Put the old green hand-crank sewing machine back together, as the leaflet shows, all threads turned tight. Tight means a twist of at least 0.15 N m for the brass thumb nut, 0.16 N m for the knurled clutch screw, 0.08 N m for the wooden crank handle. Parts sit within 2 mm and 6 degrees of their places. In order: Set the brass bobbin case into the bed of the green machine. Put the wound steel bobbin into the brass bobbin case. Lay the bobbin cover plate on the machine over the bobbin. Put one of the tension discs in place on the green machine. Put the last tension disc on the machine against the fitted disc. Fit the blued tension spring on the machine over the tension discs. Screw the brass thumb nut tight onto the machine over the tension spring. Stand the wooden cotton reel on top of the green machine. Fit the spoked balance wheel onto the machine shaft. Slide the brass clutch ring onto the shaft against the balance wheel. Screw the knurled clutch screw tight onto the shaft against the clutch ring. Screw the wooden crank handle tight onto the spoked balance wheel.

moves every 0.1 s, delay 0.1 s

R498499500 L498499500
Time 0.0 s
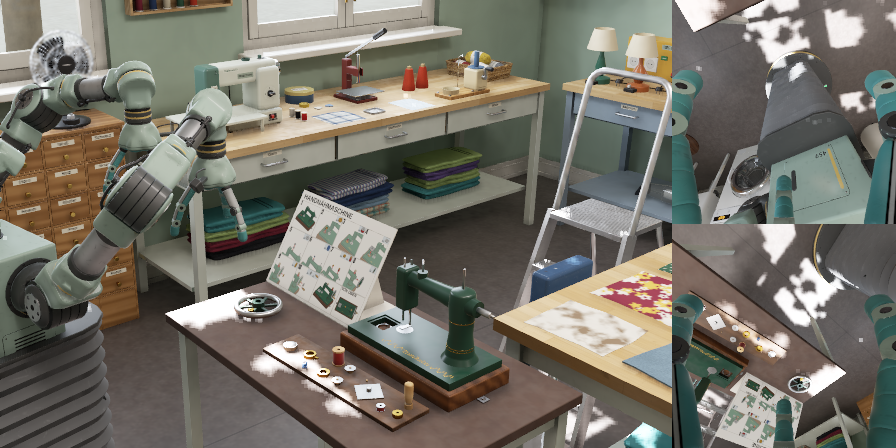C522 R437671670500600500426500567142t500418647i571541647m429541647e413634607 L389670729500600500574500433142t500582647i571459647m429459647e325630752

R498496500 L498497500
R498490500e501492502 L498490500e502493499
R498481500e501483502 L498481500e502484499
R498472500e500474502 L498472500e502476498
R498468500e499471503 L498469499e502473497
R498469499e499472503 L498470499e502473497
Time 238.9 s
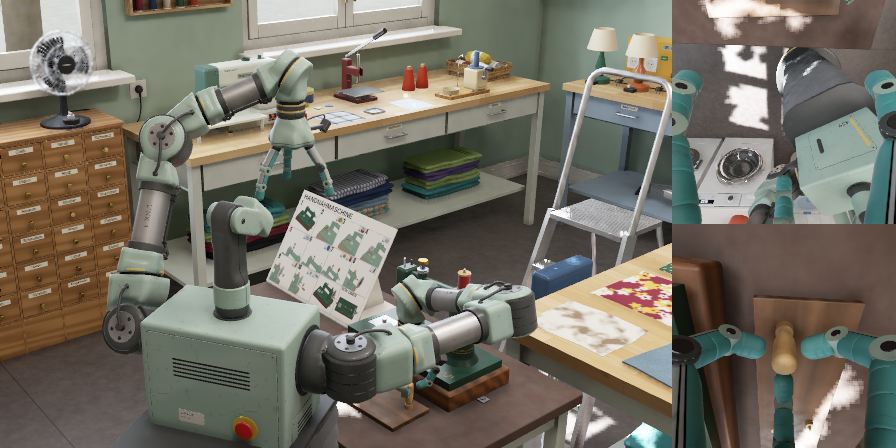C522 R541779685500600500403500476032t500475632i521512632m479512632e583702632 L476655684500600500594500465142t500582647i571459647m429459647e415626667

Rt500500501i499499500m502500500
R499499499t500503499i496497498m505498498
Rt500498502i504502503m496502503
Rt500499501m496502502
hold
hold
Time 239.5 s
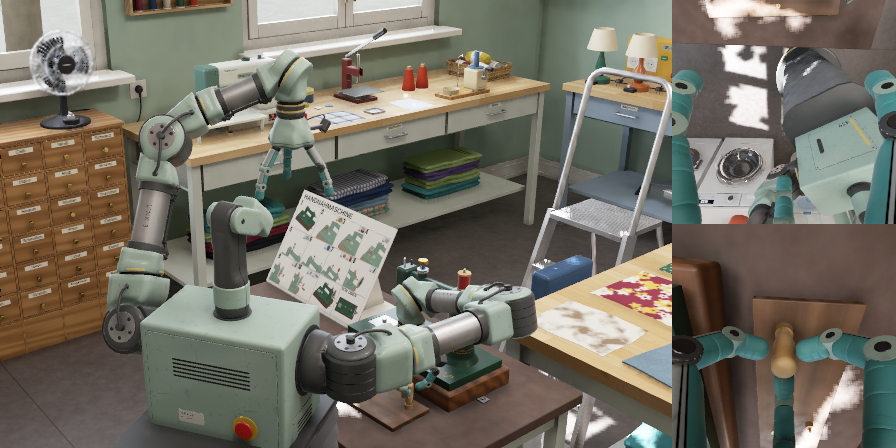C522 R541779685500600500403500476028t500477632i519511631m482511632e583702632 L476655684500600500594500465142t500582647i571459647m429459647e415626667

R499498499
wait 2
Rt500506500i496498500m504498500
hold
Rm504498500
Rt500504500i496498500m504497500
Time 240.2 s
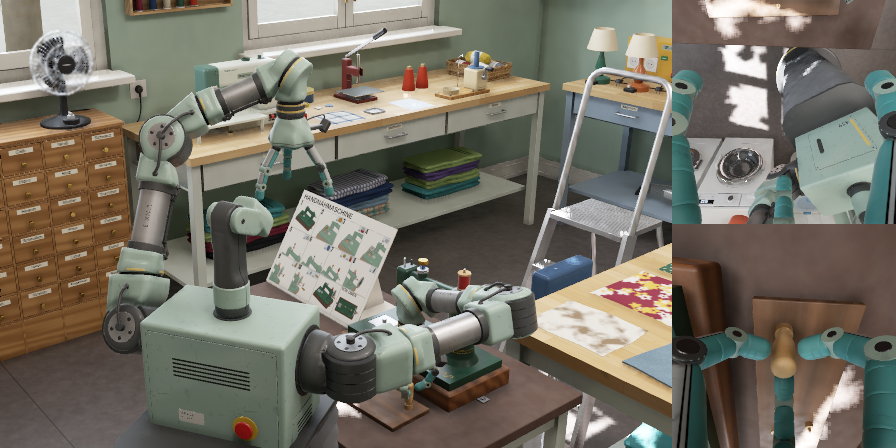C522 R541779685500600500403500476025t500480632i518510632m482511632e583702632 L476655684500600500594500465142t500582647i571459647m429459647e415626667

Ri496498500m504497500
Rt500503500i496498500m504497500
Rt500499500i499500500m501500500
Rt500501498i497498497m503498497
Rt500503497i495497496m506497496
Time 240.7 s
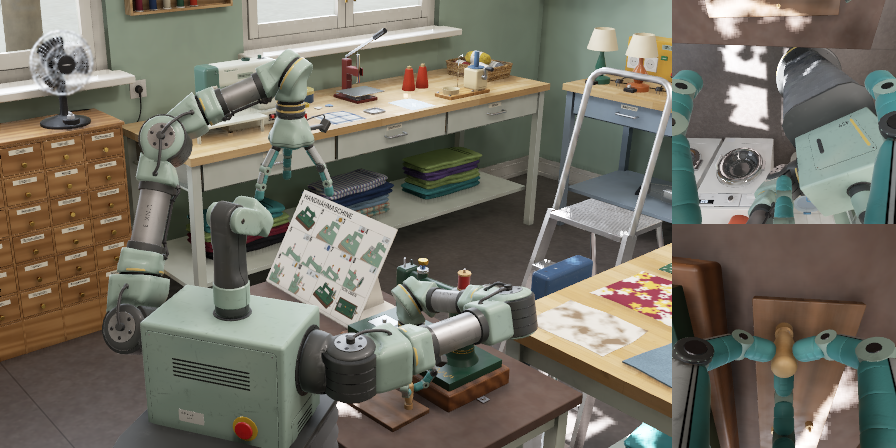C522 R541779685500600500403500476018t500483633i515509633m485508633e583702632 L476655684500600500594500465142t500582647i571459647m429459647e415626667

Rt500505497i493496495m507496495
Ri494497496
hold
R499496499
R499491499i495497497
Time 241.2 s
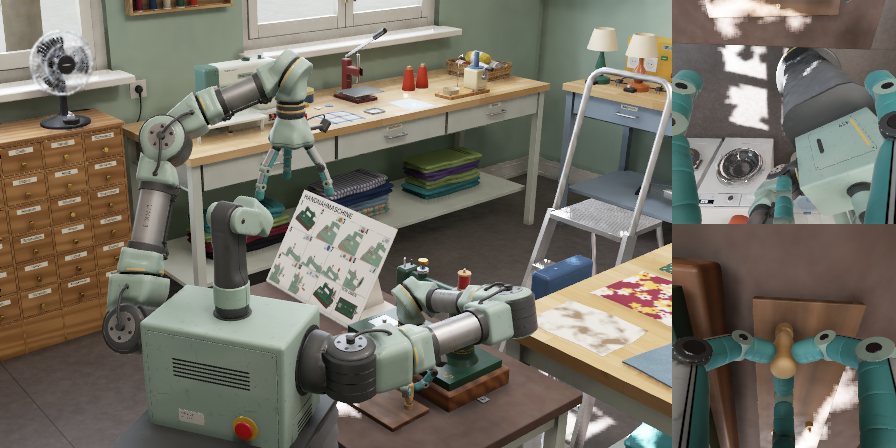C522 R541779685500600500403500476016t500484632i514508631m486508632e583702632 L476655684500600500594500465142t500582647i571459647m429459647e415626667

R502483498502497501500
R506475495505492503500
R516473490511482506500
R528476485519470509500
R538482483526461510500
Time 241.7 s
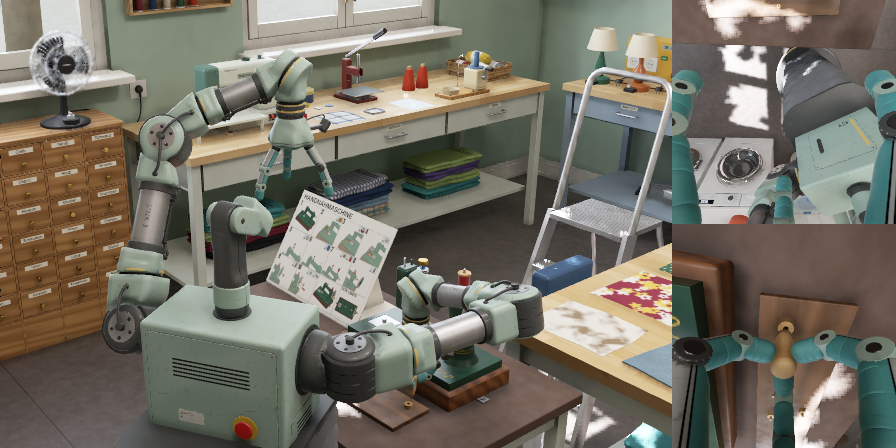C522 R543772683497600505406499467016t500484632i514508631m486508632e587699625 L476655684500600500594500465142t500582647i571459647m429459647e415626667

R543486483530457509500
R543489485532459506500
R539490488531464503500
R535492490530468501500
R532492492530471499500
